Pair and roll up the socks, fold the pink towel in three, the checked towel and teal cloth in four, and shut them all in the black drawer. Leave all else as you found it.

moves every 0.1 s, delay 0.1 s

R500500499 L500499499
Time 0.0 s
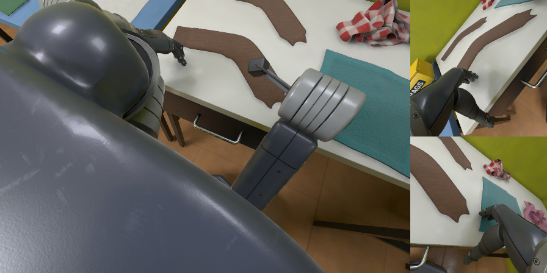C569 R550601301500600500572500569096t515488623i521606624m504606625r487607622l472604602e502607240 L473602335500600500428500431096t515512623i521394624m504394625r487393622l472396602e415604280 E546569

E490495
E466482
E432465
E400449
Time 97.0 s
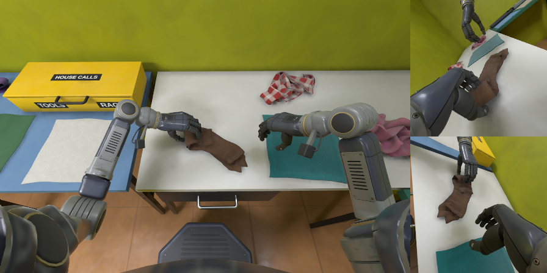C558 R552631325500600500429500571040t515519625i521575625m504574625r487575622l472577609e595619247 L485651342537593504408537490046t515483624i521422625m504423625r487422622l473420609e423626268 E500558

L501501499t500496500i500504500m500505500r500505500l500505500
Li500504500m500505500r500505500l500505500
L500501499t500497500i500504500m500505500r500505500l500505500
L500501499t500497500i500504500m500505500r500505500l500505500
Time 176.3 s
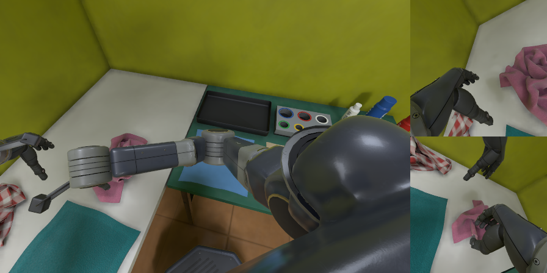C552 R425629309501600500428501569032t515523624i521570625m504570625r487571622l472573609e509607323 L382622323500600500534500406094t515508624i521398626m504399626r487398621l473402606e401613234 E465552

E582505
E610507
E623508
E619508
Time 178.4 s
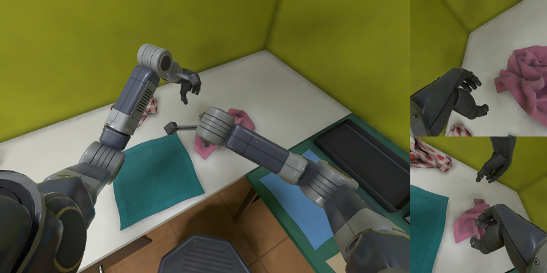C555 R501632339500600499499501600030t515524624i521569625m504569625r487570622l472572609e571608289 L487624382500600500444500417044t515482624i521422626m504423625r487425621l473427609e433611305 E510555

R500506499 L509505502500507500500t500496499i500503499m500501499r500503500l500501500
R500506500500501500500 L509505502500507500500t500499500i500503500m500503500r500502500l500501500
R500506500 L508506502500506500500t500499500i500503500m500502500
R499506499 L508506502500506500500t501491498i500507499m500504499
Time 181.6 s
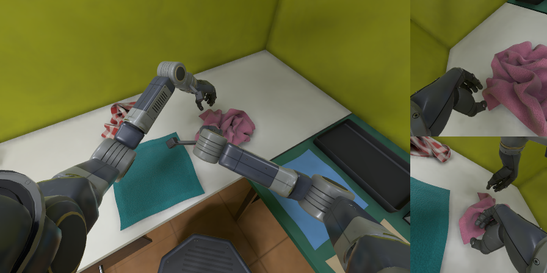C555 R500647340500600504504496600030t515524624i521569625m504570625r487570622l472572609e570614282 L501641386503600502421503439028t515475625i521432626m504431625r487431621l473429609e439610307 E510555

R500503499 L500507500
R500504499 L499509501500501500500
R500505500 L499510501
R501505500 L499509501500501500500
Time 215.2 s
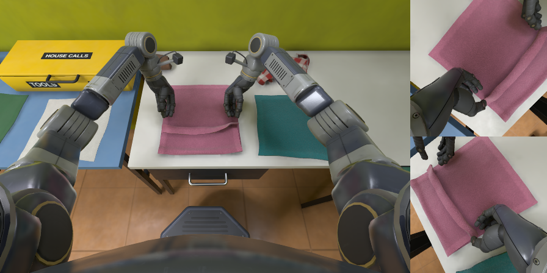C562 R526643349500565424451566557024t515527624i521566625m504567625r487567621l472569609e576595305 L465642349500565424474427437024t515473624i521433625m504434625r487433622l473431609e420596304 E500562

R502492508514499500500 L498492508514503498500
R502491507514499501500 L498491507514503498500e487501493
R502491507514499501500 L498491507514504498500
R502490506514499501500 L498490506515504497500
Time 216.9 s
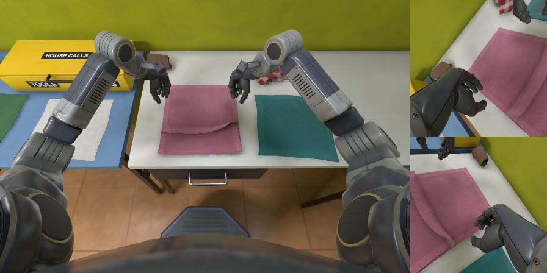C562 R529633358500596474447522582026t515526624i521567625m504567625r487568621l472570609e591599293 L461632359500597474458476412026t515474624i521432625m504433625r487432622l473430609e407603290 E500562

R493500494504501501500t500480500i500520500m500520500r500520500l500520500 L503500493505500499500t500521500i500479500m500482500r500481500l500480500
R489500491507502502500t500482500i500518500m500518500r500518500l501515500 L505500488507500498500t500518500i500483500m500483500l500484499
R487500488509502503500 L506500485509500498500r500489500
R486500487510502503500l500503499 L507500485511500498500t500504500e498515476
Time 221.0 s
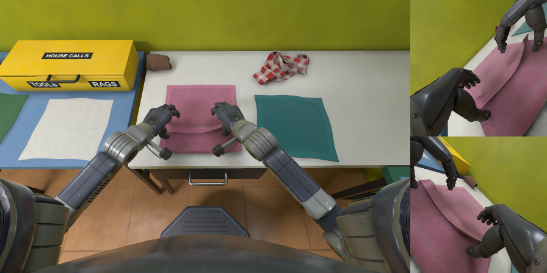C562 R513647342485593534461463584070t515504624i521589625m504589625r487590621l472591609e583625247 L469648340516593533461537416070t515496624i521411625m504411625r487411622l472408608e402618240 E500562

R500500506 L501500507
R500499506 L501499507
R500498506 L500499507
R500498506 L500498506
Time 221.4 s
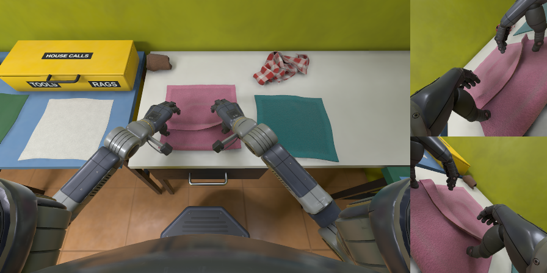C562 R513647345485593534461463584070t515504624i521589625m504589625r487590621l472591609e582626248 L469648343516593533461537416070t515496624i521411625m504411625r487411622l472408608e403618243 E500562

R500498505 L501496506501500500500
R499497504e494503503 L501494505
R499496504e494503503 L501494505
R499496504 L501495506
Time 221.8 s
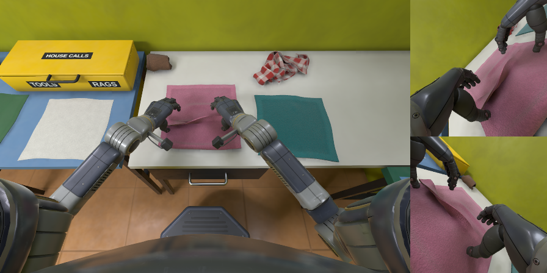C562 R512646347485593534461463584070t515504624i521589625m504589625r487590621l472591609e580627250 L469646345516593534461537416070t515496624i521411625m504411625r487411622l472408608e403619245 E500562

R499497505 L502497506
R499497505500500500500 L502497506
R499498505 L501497506
R499498505 L502497506
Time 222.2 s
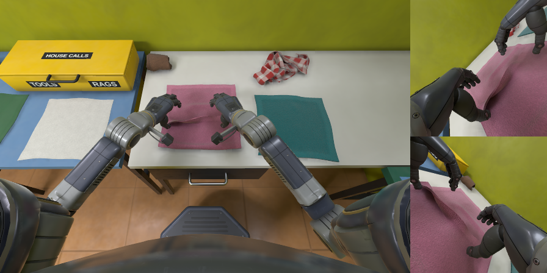C562 R512645349485593534461463584070t515504624i521589625m504589625r487590621l472591609e579627252 L470645349516593534461537416070t515496624i521411625m504411625r487411622l472408608e404619248 E500562

R498498505 L502498506
R498499505 L502499506
R498501505 L502500506
R499501505 L502501506
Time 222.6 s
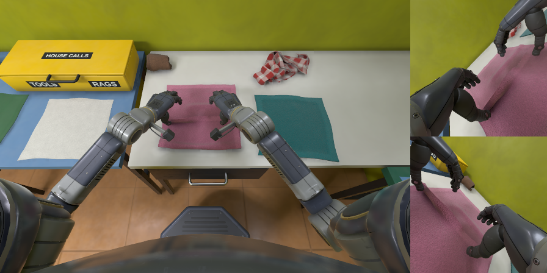C562 R511645352485593533461463584070t515504624i521589625m504589625r487590621l472591609e578627256 L471644352516593534461537416070t515496624i521411625m504411625r487411622l472408608e405619252 E500562

R499501505 L502502506
R498502505 L502502506
R498503506 L503502506
R497502505 L503502506
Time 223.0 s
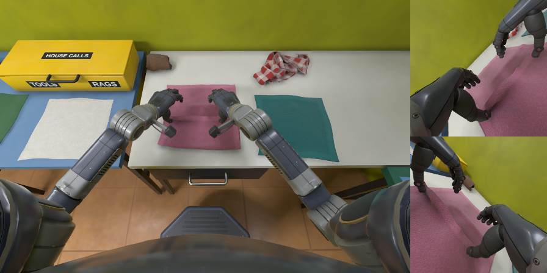C562 R510646355485593533461463584070t515504624i521589625m504589625r487590621l472591609e578626259 L472645355516593534461537416070t515496624i521411625m504411625r487411622l472408608e406620255 E500562

R497502505 L503502505
R497502505 L503502505
R497502504 L503502504
R497502503 L503502503
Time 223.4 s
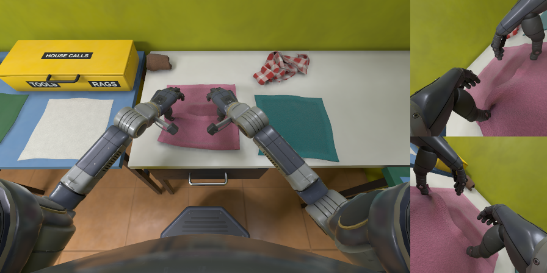C562 R509647357485593534461463584070t515504624i521589625m504589625r487590621l472591609e578626261 L473646357516593534461537416070t515496624i521411625m504411625r487411622l472408608e407620257 E500562

R498501502 L502501502
R499501501 L502501501
hold
R500500500 L501500500
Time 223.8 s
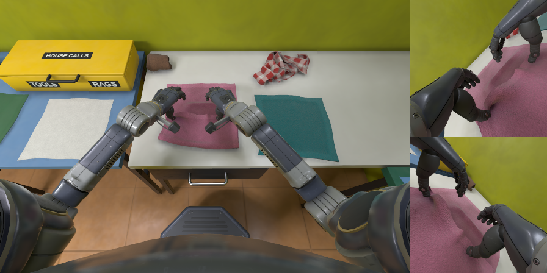C562 R508648359485593533461463584070t515504624i521589625m504589625r487590621l472591609e578626262 L474647359516593534461537416070t515496624i521411625m504411625r487411622l472408608e408620258 E500562

hold
hold
hold
hold
R500495499t500509500i500492500m500492500r500491500l500490501 L500495499t500491500i500508500m500508500r500508500l500508501
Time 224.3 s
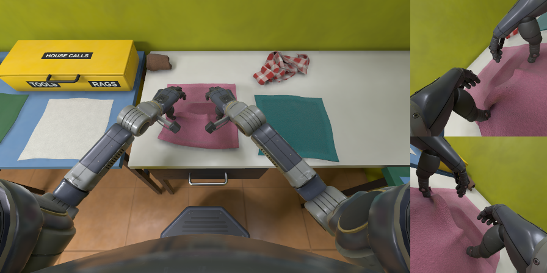C562 R508648359485593533461463584070t515504624i521589625m504589625r487590621l472591609e578626263 L474647359516593534461537416070t515496624i521411625m504411625r487411622l472408608e408620259 E500562

R500489498t500513500i500488500m500488500r500488500l500487501 L499489498t500487500i500512500m500512500r500511500l500512501
R502483497t500512500i500488500m500488500r500488500l500488500 L499483497t500488500i500512500m500512500r500512500l500512500
R503479497t500511500i500489500m500489500r500490500l500492499 L497479497t500489500i500511500m500511500r500511500l500509499
R504480497499497499500t500504500i500497500m500499500r500494500l500497500 L497479497499503501500t500496500i500502500m500501500r500506500l500504500
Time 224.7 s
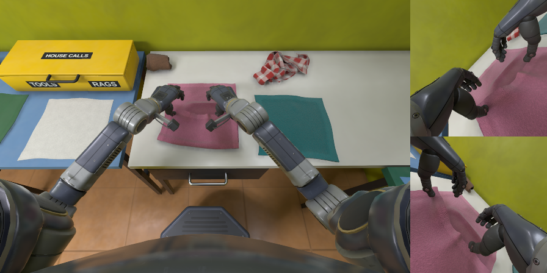C562 R509641358485593534461463584042t515518624i521575625m504575626r487576622l472576609e579625264 L473640358516593534461537416042t515482624i521425626m504425625r487424622l472423609e406619259 E500562

R505483497497494498500t501517497i500491499m500495499r500494500l500496500 L496483497497506502500t501483497i500509498m500504499r500505500l500504500
R508485498496492497500t500502500i500498500m500497500r500498500l500499500 L494487498496508503500t500498500i500502500m500502500r500501500l500501500
R511486498496490497500t501511498i500492499m500494499 L492487498496510503500t501490498i500508499m500505499l500501500
R513487498496490497500t500495501i500502500m500499500 L490487498496510504500t500505501i500498501m500501501
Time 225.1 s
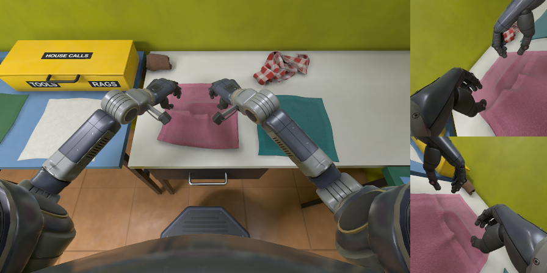C562 R511635357485595528452468582029t515527624i521570625m504571625r487571621l472573609e585620270 L471635357515595528452532419029t515473624i521430625m504428625r487428622l472426609e399612265 E500562

R515488498496490496500 L489488498496510504500
R519488498496490496500e525474514 L487489498496510503500e479467513
R521489498495490497500 L485490498495510503500e482469511
R523491498495490497500 L484491498495510504500e487474508
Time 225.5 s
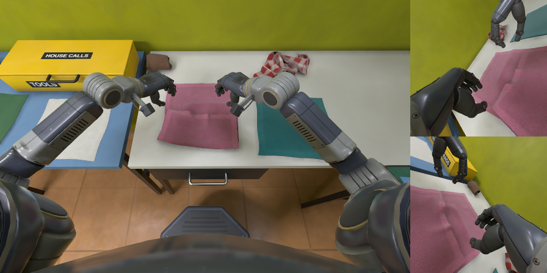C562 R519630356487597518436478574033t515523624i521571625m504571625r487571621l472574609e598608276 L465629356513597519436523426033t515477624i521429626m504429626r487428622l472426609e387596272 E500562

R525492498496490497500 L483492498495510504500t500501500e490479506
R527492498496490497500 L481493498496510503500e492483504
R528493499495490496500 L481494497496510503500
R527496499496491496500 L481496498496509503500
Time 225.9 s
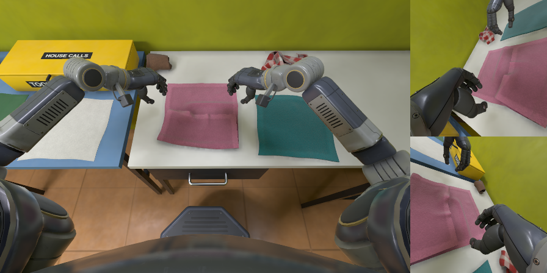C562 R531626355490599510425486564033t515523624i521571625m504571625r487571621l472574609e605599277 L456626355510599510425514436034t515477624i521429626m504429626r487428622l472426609e384588273 E500562

R524498499497492497500 L483497499496508503500
R518499498497494498500 L487499498497506502500
R513498498498496499500 L492499499499504501500
R506499499 L496499499
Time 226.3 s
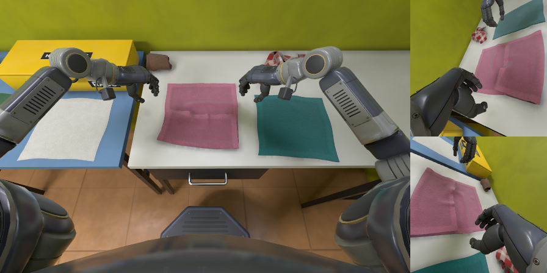C562 R540626355493600506419491557033t515523624i521571625m504571625r487571621l472574609e607596277 L450626355508600506418510443034t515478624i521429626m504429626r487428622l472426609e383586274 E500562

hold
R500500499
hold
Rt500502500i500497500m500498500r500498500l500497500 Lt500497500i500503500m500503500r500503500l500503500
R498500503500503500500t500507499m500499500 L502500503499497501500t500494499i500504499m500503499
R496501508500506500500t500502500i500498500m500498500 L504501508499494501500t500498501i500502500m500502500
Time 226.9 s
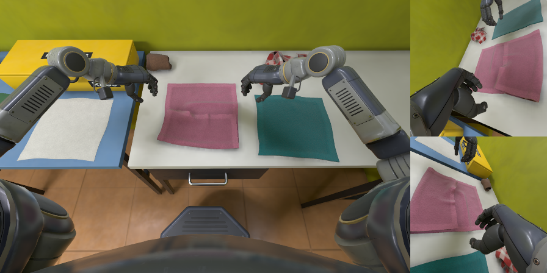C562 R540626355493600505419491558031t515524624i521570625m504570625r487570621l472572609e607596277 L450626355508600505419509443031t515476624i521430626m504430626r487430622l472428609e383585275 E500562

R494502514499509500500t500507499i500497500m500498500 L507502515500491500500t500493499i500504499m500503499
R493503518499512499500t501514496i500493498m500495499 L508503519500488500500t500502500i500499500m501500500e506494516
R492504519499513499500t500498500i500500501m500500501 L509504520499487501500t500502500i500499500
R493505518500513499500i500503501m500501501 L509505519499486501500m500499501
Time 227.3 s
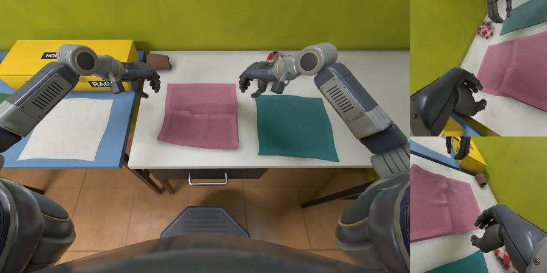C562 R537627362494600505428492569015t516535622i521564624m504566625r487569621l472571609e604596282 L453627362506600505428508431025t515473624i521433625m504432625r487431622l472429609e386583281 E500562

R493506518500514500500e492497514 L509506518500486501500
R493507517499514500500m500501500 L508507517500486501500
R494508517500514499500 L507508517500487500500
R494509516500513499500t500499501 L507509517500487500500
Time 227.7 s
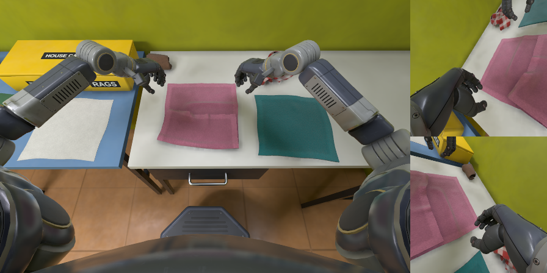C562 R534631370496600504444494583027t515526624i521568626m504568626r487569621l472571609e600595288 L457630371504600505444506417028t515475624i521432625m504431626r487431622l472429609e390583288 E500562

R494509515500513499500 L507509516499486501500e513500516
R494509514500514499500 L507509515499486501500e514500516
R494510514499514500500 L506510514500486501500e514501515
R495511513499513500500 L506511513500487500500e515504514
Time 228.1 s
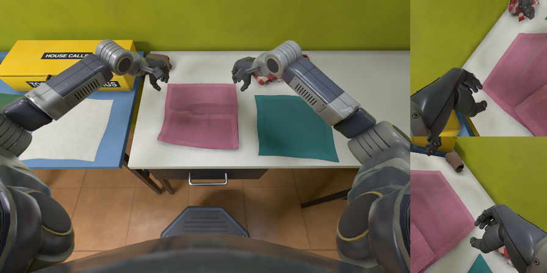C562 R532635377498600504462496593028t515525625i521568626m504569626r487569621l472571609e594596293 L460635378502600504462504408028t515475624i521432625m504431626r487431622l472429609e396584294 E500562

R495511513500511499500 L505511513500489500500
R495512513500510499500 L505512513500490501500
R495515513500508500500 L505514513500492501500
R495517513500507500500 L505516513500493500500
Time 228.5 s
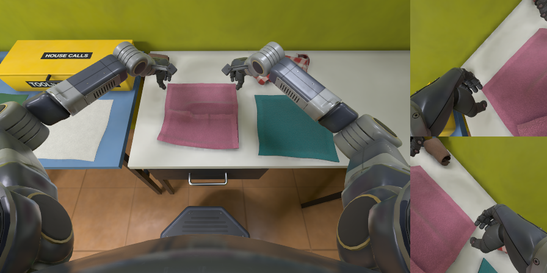C562 R530640383499600503477497597028t515525625i521568626m504569626r487569621l472571609e589596297 L461640384501600504477504403028t515475624i521432625m504431626r487431622l472429609e401585298 E500562

R496517511501507500500 L504517511500493500500
R497517508501506500500 L504518508501493500500
R498516504501505500500 L502517504501495500500
R499514501500503500500e494502501 L501514501
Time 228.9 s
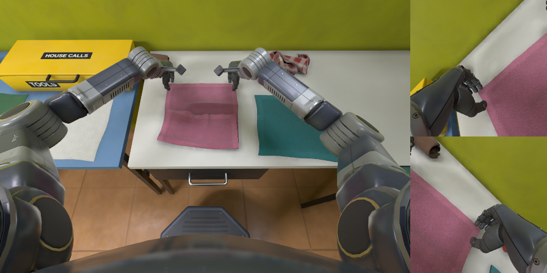C562 R528649388499600503488497599028t515525625i521569626m504569626r487569621l472571609e582599299 L464648389500600504488504401028t515475624i521432625m504431626r487431622l472429609e408590301 E500562

R500511499500501500500e497500501 L500510499500499500500
R501507499 L500507499
hold
Lm500500499
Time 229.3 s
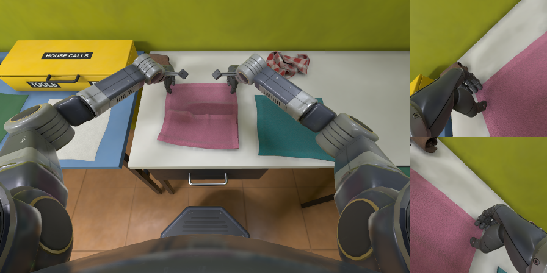C562 R528652389499600504490496599028t515526625i521569626m504569626r487569621l472571609e582599300 L464652390500600504490504401028t515475624i521432625m504431626r487431622l472429609e410591302 E500562

hold
hold
Rt500505500i500495500m500495500r500496500l500496500 Lt500497500i500503500m500504500r500505500l500504500
Ri500494500r500495500l500495500 Lt500496500i500504500r500506500l500505500
Rt500506500i500494500m500494500r500495500l500495500 Li500504500m500504500r500506500l500505500
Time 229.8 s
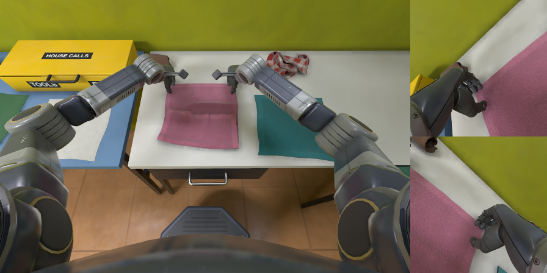C562 R528652389499600504490496599024t515527625i521566626m504566626r487567622l472569609e582599300 L464652390500600504490504401025t515474624i521433625m504433625r487434622l472431609e410591302 E500562

Rt500505500i500494500m500494500r500495500l500495500 Lt500496500i500504500m500504500r500506500l500505500
Rt500505500i500494500m500495500r500495500l500495500 Lt500496500i500504500m500504500r500506500l500505500
Rt500505500i500494500m500494500r500495500l500495500 Li500504500m500504500r500506500l500506500
Rt500506500i500493500m500495500r500495500l501495500 Lt500496500i500504500m500504500r500506500l501506500
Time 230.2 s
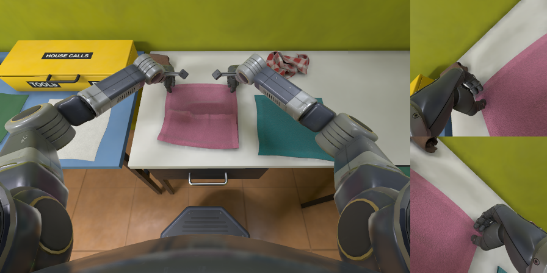C562 R528652389499600504490496599012t515532625i521559626m504559625r487561622l472562609e582599300 L464652390500600504490504401016t515470624i521438625m504438625r487441622l472438609e410591302 E500562

Rt500506500i500493500m500494500r500495500l501495500 Lt500496500i500504500m500504500r500506499l501506500
R501504499t500507499i500493499m500494500r500495500l500495500 Lt500496500i500505500m500504500r500506499l500506500
Rt500508499i500492498m500494500r500495500l500495500 Lt500496500i500505500m500505500r500506500l500505500
Rt500504499m500493499r500495500l500495500 Lt500495500i500505500m500505500r500505500l500506500
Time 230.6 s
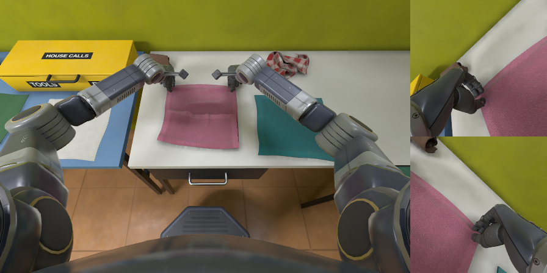C562 R528652389499600504490496599003t515534626i521552626m504553626r487555622l472556609e582599300 L464652390500600504490504401008t515466624i521443625m504443625r487449621l472446609e410591302 E500562

Rt501511497m500496498r500493500l500494500 Lt500495500i500505500m500505500
Rt502523492i498489495m501493496 Lt501494500i500506500m500505500
Rt503533487i498484493m501491495 Lt501493500i500507499m500505500
Rt504535485i498482492 Lt501498499i500507498m500506499
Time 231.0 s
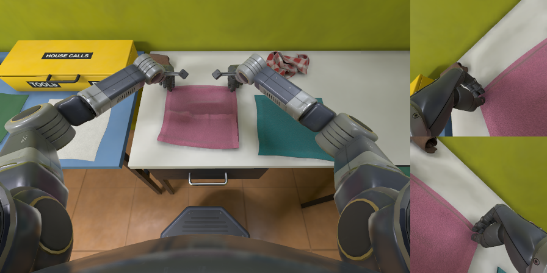C562 R528652389499600504490496599001t515535626i521550626m504552626r487548622l472550609e582599300 L464652390500600504490504401002t514464625i521446626m504448626r487453621l472450609e410591302 E500562

Lt501485495i499509497m500505498
Rm501490495 Lt503473490i498514494m501507496
Lt504464485i497517492m501508495
hold
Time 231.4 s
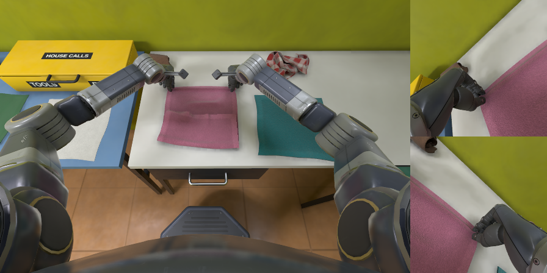C562 R528652389499600504490496599000t515536626i520550626m503550626r487547622l472549609e582599300 L464652390500600504490504401000t515463625i522449626m504450626r487453621l472451609e410591302 E500562

Rt504534485
hold
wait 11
R500497499 L500496499500500500500
R500489499501499500500 L500488499501501500500
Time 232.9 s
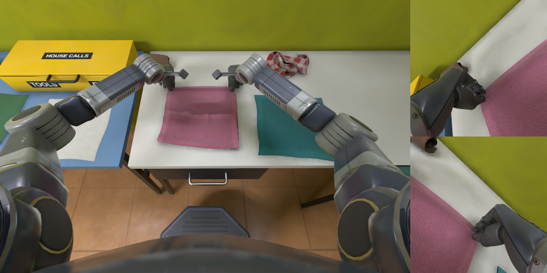C562 R528652389499600504490496599000t515536626i520550626m503550625r487547622l472549609e582599300 L464652390500600504490504401000t515462625i523449626m504450626r487453621l472451609e410591302 E500562

R500476500503498500500 L500476499503502500500i496518492e491489500
R501465499504498500500 L500465498503502500500
R500461498504498501500 L500461497504502499500
R500462499504498501500e508487504 L500462497504502499500
